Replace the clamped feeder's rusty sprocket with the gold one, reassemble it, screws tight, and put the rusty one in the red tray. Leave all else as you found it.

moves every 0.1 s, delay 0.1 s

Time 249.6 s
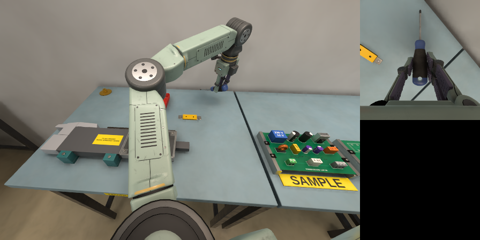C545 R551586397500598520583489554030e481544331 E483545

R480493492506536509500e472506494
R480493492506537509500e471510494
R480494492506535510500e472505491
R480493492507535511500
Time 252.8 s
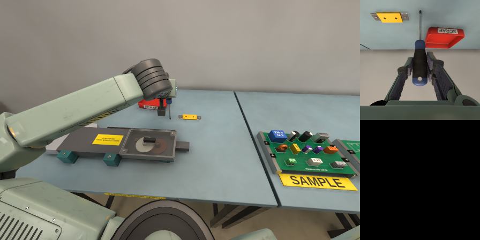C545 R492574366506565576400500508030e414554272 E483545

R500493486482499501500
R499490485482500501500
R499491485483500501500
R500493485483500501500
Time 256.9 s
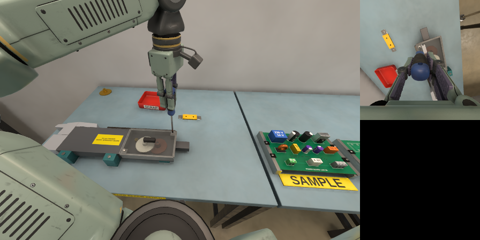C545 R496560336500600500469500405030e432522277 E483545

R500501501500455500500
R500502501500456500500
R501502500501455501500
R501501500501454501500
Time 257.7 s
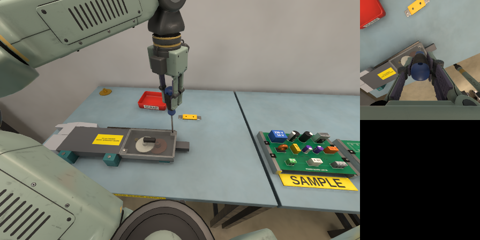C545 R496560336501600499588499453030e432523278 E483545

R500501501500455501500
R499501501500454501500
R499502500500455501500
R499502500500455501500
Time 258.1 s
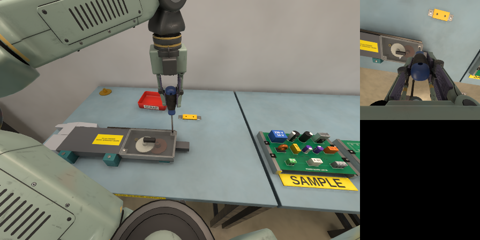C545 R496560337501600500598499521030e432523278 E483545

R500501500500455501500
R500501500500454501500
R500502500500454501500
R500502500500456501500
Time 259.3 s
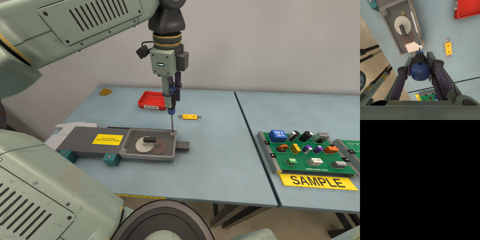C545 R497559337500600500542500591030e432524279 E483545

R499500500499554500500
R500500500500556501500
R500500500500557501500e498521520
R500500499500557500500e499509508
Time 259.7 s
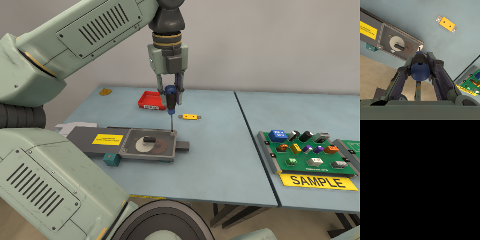C545 R496559336500600500595500530030e429536290 E483545

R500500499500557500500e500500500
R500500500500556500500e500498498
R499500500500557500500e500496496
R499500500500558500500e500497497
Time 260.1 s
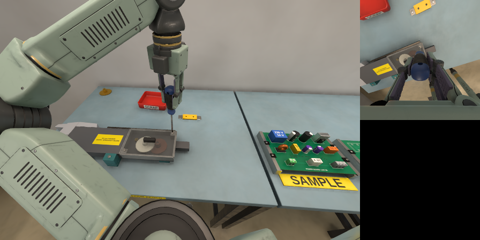C545 R496559336500600500585500447030e429538292 E483545

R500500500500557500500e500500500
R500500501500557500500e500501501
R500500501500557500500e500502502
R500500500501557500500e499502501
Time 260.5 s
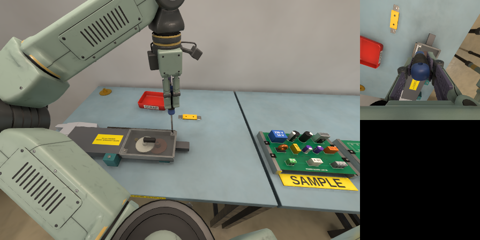C545 R496559336500600499514499401030e429538291 E483545

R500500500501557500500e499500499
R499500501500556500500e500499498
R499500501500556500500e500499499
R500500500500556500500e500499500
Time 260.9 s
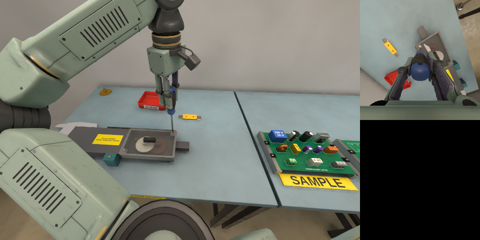C545 R496559337500600500433500425030e429538291 E483545

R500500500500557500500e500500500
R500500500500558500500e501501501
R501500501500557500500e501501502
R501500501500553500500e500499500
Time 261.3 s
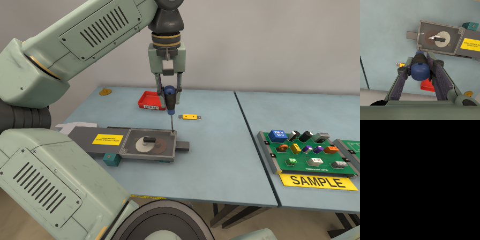C545 R496559337500600500400500503030e429538292 E483545

R500502500500534500500
R500503500
R500502500
hold
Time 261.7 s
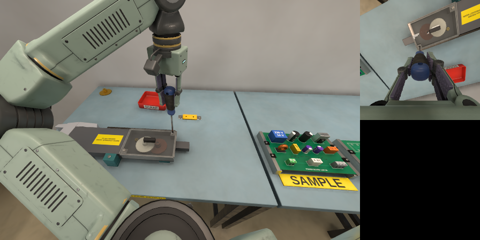C545 R496560337500600500409500542030e429539292 E483545

hold
hold
R500502500500476500500e500486486
R500502500500451500500
R500502500500442500500e503474475
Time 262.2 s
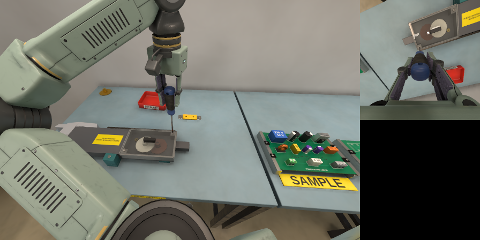C545 R496560337500600500404500530030e429537290 E483545

R500502500500442500500e503485486
R500502500500442500500e501495494
R500502500500441500500e499502500
R500502500501442500500e498503501
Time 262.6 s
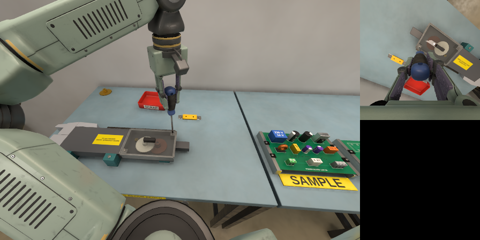C545 R496560337500600500416500445030e430529283 E483545

R500502500501442500500e499501500
R500502500501442500500e499500499
R500502501500441500500e500500499
R500502501500442500500e500500499
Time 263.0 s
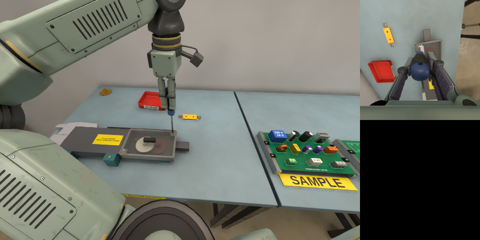C545 R496560336500600500488500401030e430530284 E483545

R500502500501442500500e499503501
R500502500501442501500e499503502
R500502501500442501500e500500501
R500502501500442500500e500498499
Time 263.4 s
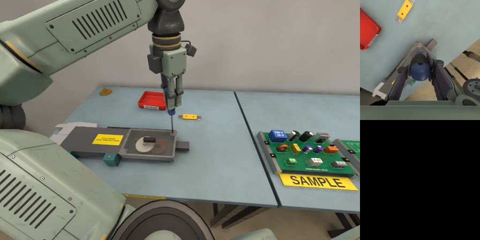C545 R496560336500600500569500427030e430530284 E483545

R500502501500441501500e501497497
R500502500500442501500e500501501
R500502500500441501500e499502502
R499502501500441501500e500500500
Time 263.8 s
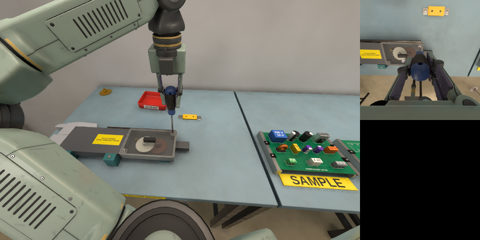C545 R496560337500600500600500506030e430529284 E483545

R499502501500442500500e501499498
R499502500500443501500e500501500
R500501500500446501500e499503504
R500500500500468501500
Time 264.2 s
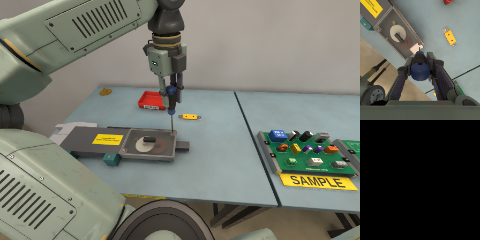C545 R496560337501600500559499581030e430529283 E483545

R500498500500494500500
R500498500500524500500
R500499500499547500500
R500500500499556501500e498524523
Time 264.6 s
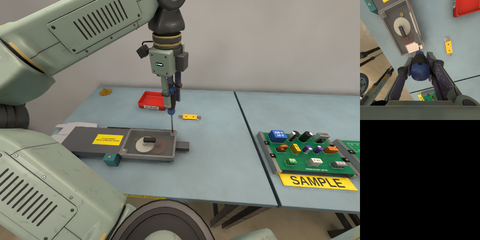C545 R496559337500600501549499587030e429532286 E483545

R500500500500556500500e500513512
R499500499500557500500e500504503
R499500499500557500500e500499499
R500500500500556500500e500496497
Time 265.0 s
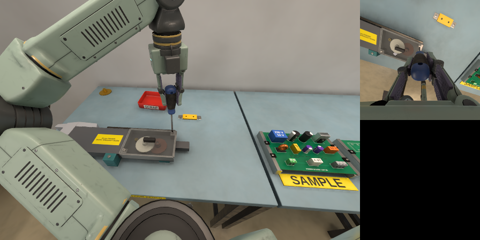C545 R496559337500600500598500519030e429538292 E483545

R500500500500557501500e500496497
R499500500500556501500e500498498
R499500500500557500500e499500499
R499500500500557500500e500500500
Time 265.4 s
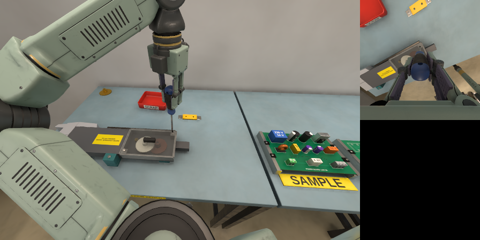C545 R496559336500600500578500438030e429538291 E483545

R500500500500557500500e500501501
R500500500500557500500e500502501
R500500501500557500500e500501501
R500500501500557500500e500500500
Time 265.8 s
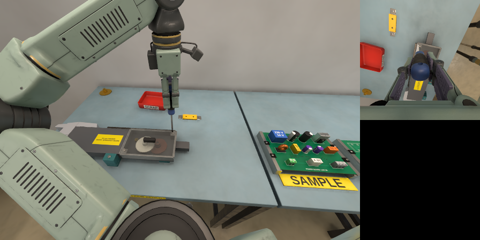C545 R496559336500600500503500400030e429538292 E483545

R500500501501557500500e500499499
R500500500501556500500e499500499
R500500500500557500500e499500500
R500500501500557500500e500500500
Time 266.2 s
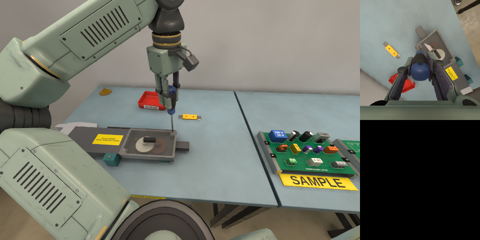C545 R496559337500600500425500433030e429538292 E483545

R500500501500557500500e500501501
R500499500500557500500e500502501
R500500500500552500500e500500500
R500502500500532500500e500500500
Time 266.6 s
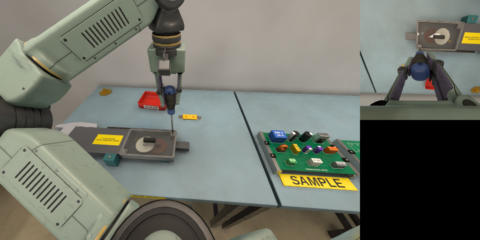C545 R496559337500600500401500514030e429539292 E483545

R500503500500512500500
hold
hold
R500502500500475500500
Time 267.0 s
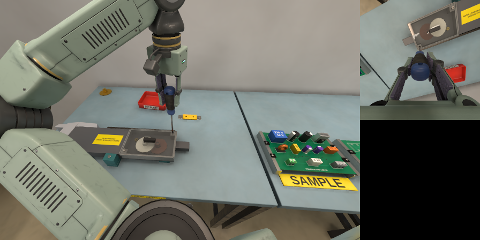C545 R496560337500600500409500542030e429539292 E483545

R500502500500451500500e502473475
R500502500500443500500e503474475
R500502500500441500500e503485486
R500502500500441500500e501494494
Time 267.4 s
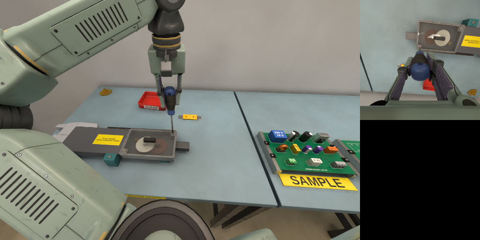C545 R496560337500600500401500487030e429531285 E483545

R500502500500442500500e500498497
R500502500501441500500e499502500
R500502500501442500500e499503502
R500502501500442500500e500501501
